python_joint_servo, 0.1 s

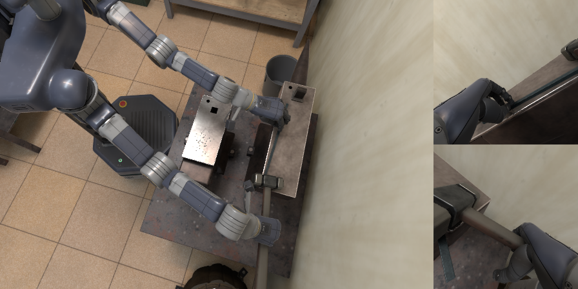R joints 45 74 -6 38 21 -80 -22, 599 -598 792, -1 4 -100, 96 -29 -2, 41, tips 14 2 124, 15 71 126, 6 43 74, -10 40 66, -22 39 64. L joints -42 80 -9 19 -29 -42 41, 688 -278 846, 46 -16 -87, -82 28 -49, 0, tips 16 -48 121, 28 -52 125, 3 -57 126, -12 -48 119, -28 -52 110. Torso joints 354. Camera 447 -604 1646, 3 32 -95, 100 -8 0
right.servo_j([0.778, 1.290, -0.098, 0.670, 0.372, -1.389, -0.380])
right.gripper.move(0.041)
right.move_thumb(0.014, 0.002, 0.124)
right.move_index(0.015, 0.071, 0.126)
right.move_middle(0.006, 0.043, 0.074)
right.move_ring(-0.010, 0.040, 0.066)
right.move_little(-0.022, 0.039, 0.064)
left.servo_j([-0.741, 1.405, -0.158, 0.331, -0.502, -0.726, 0.723])
left.gripper.move(0.000)
left.move_thumb(0.016, -0.048, 0.121)
left.move_index(0.028, -0.052, 0.125)
left.move_middle(0.003, -0.057, 0.126)
left.move_ring(-0.012, -0.048, 0.119)
left.move_little(-0.028, -0.052, 0.110)
torso.move(0.354)

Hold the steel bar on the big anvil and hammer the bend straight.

right.servo_j([0.774, 1.312, -0.102, 0.650, 0.361, -1.397, -0.352])
right.gripper.move(0.036)
right.move_thumb(0.014, 0.004, 0.124)
right.move_index(0.015, 0.066, 0.126)
right.move_little(-0.021, 0.039, 0.059)
left.servo_j([-0.741, 1.404, -0.157, 0.327, -0.499, -0.722, 0.720])
left.move_thumb(0.020, -0.073, 0.106)
left.move_index(0.019, -0.036, 0.117)
left.move_middle(0.004, -0.045, 0.120)
left.move_ring(-0.012, -0.047, 0.119)
